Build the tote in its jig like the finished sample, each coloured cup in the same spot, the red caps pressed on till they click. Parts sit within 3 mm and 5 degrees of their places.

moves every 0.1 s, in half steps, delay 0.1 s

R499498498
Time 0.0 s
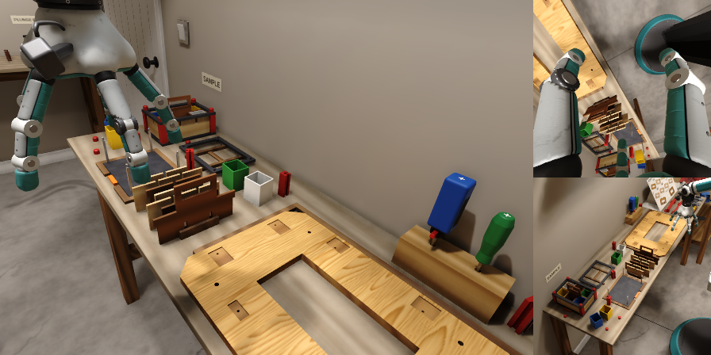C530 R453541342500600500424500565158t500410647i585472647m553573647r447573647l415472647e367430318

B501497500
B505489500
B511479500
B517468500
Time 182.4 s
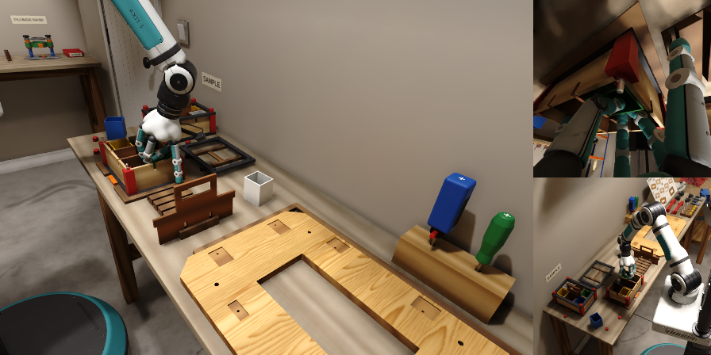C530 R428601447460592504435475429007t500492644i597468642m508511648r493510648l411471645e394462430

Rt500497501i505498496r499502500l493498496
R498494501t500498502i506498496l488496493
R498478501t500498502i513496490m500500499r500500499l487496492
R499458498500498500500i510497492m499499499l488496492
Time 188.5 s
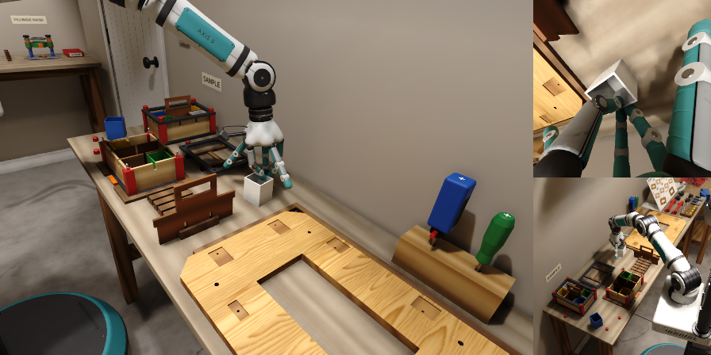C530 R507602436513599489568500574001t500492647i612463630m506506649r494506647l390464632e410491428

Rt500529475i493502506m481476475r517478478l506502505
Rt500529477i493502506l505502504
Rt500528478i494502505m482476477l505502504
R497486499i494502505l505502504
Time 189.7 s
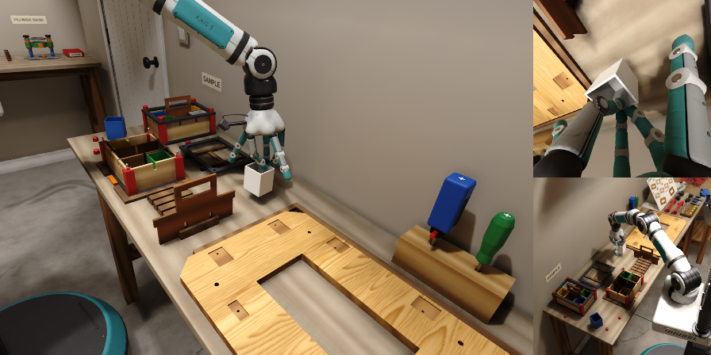C530 R507595436513599489568500574000t500494646i601467640m505506648r494506646l401468640e409487427

R496452500
R491422504
R476410509
R443422524500502500500
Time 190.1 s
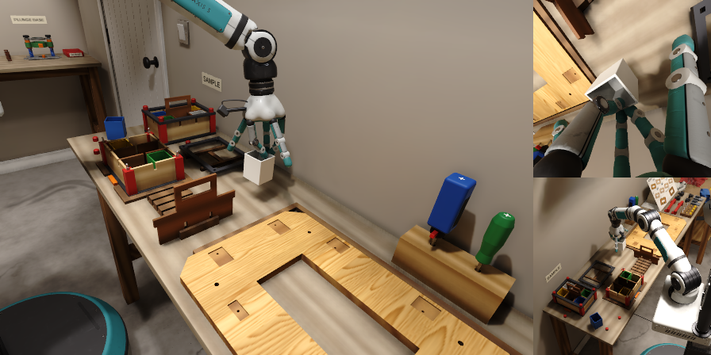C530 R505581437513598489568499574000t500494646i600467640m505506648r494506646l401468640e405478427

R409452541500504500500
R389476551500504500500
R383490551500504500500
R382498549500504500500
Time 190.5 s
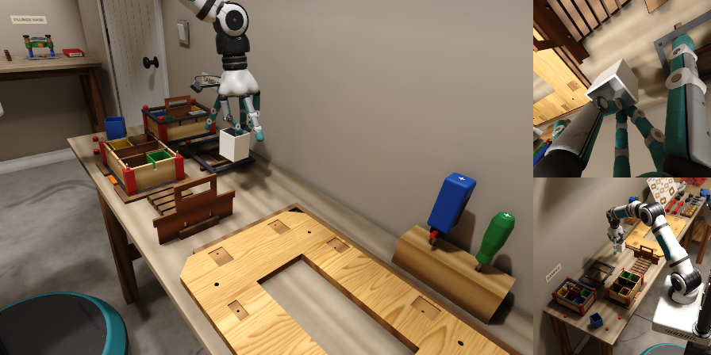C530 R484574447514598488570499572000t500494646i600467640m505506648r494506646l401468640e391459431

R383500551500504500500
R383498551500504500500
R383498551502504499500
R384498551502504499500
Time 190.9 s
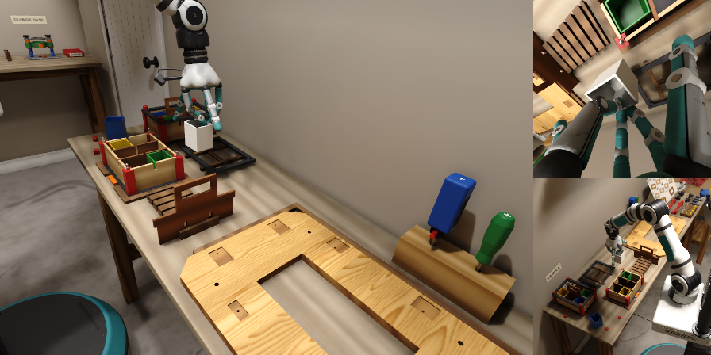C530 R459575458515598488572498570000t500494646i600467640m505506648r494506646l401468640e377448435

R384498551501504502500
R384498551501504502500
R384500551502506499500
R388502549
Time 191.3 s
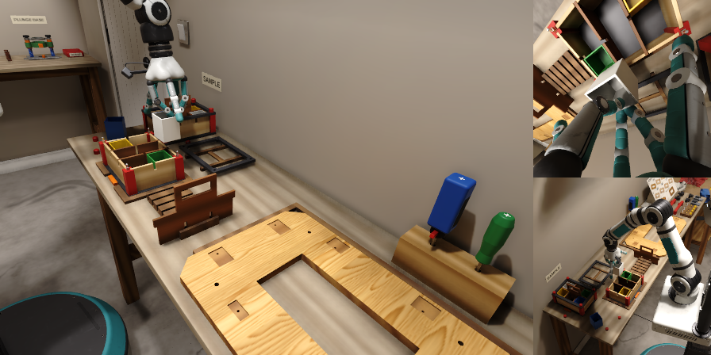C530 R434575469515598488574496567000t500494646i600467640m505506648r494506646l401468640e364441437

R397506544501504502500
R421518534
R447526523501502502500
R472524511t500528477i499500501m482477478r518479479
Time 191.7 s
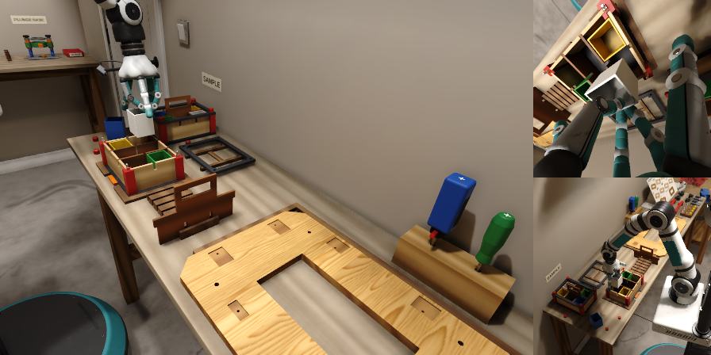C530 R417578477515598488576497565000t500494646i600467640m505506648r494506646l401468640e358439441

R491516504
hold
hold
hold
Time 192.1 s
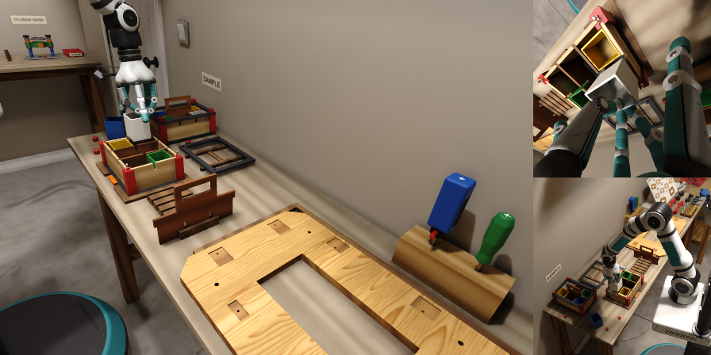C530 R415581478514598488576497565000t500494646i598468641m505506648r495506646l401468640e359440442

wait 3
R500500496
R502500495
hold
hold
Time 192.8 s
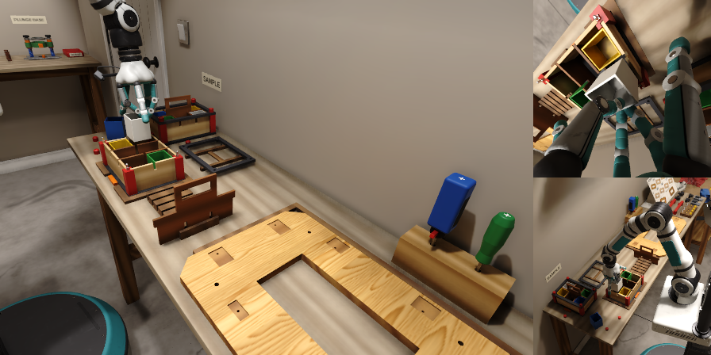C530 R416581477514598488576497565000t500494646i598468641m505506648r495506646l401468640e359440442

hold
R500502496501500497500
R502504495
hold
R501500497
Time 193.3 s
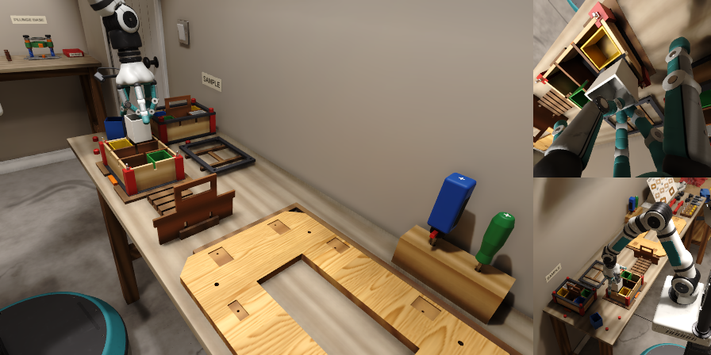C530 R416581477515598489576496565000t500494646i598468641m505506648r495506646l401468640e359440442

R499500498
hold
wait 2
R499500498
R499502498500502500500
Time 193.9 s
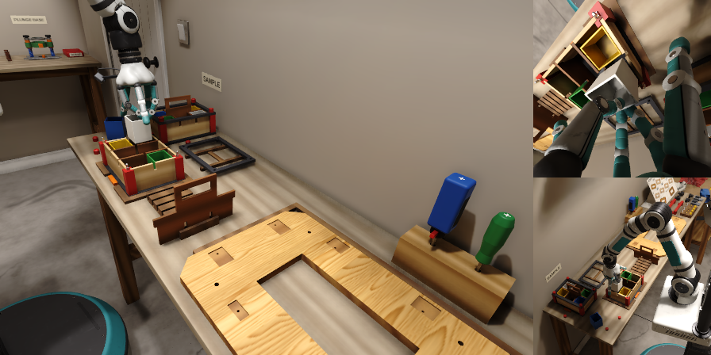C530 R416582477515598489576496565000t500494646i598468641m505506648r495506646l401468640e359440442

R499504498
R499506496
R499506496
R499506498
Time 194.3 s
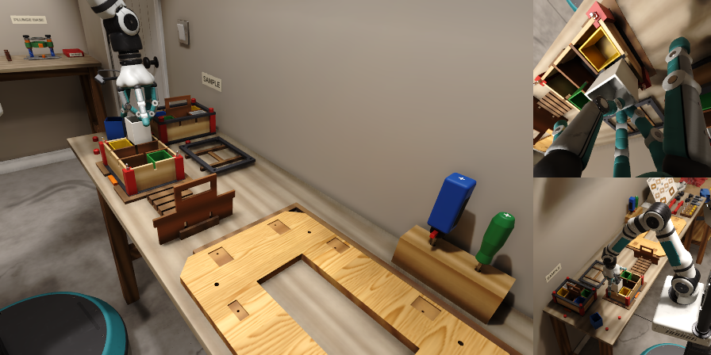C530 R416583477515598488576496565000t500494646i598468641m505506648r495506646l401468640e360441443

R499504498
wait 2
Rt501528477m482478479r518478478
hold
R499508498
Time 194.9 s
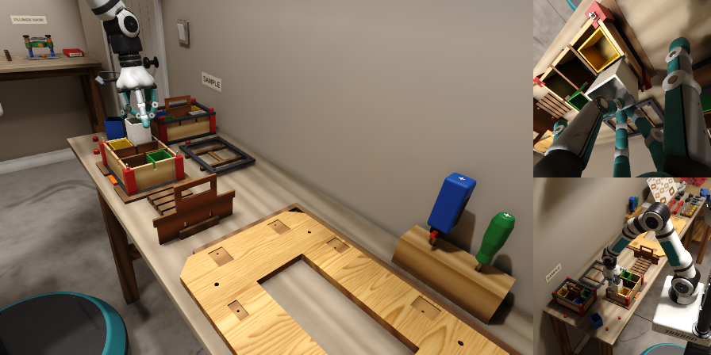C530 R416584477515598488576496565000t500494646i598468641m505506648r495506646l401468640e360441443

R499524498502498499500
R499534496505498496500
R495536493509500490500
R493536492511500489500
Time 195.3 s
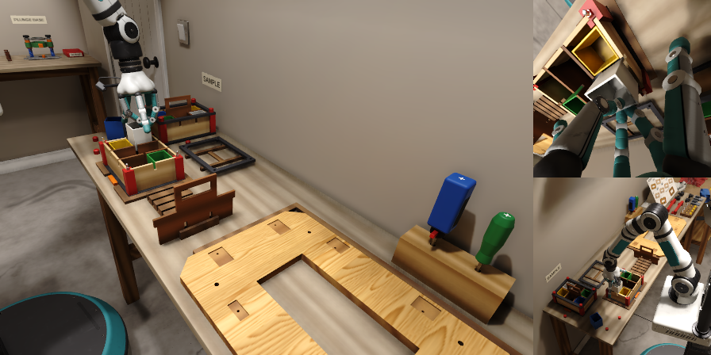C530 R416590477518598491576493565000t500494646i598468641m505506648r495506646l401468640e363443445

R493538494510500492500
R497534497
R499524498501500497500
R499512498
